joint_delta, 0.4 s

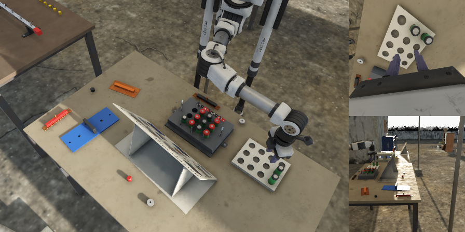R joints 4 97 -93 79 -83 89 -46, 729 347 918, 0 -1 -100, 87 50 -1, 38. Torso joints 628. Base. Camera 1340 180 1839, -54 -22 -81, -42 91 3

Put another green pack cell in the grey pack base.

R404477481387482484483500 B500500500
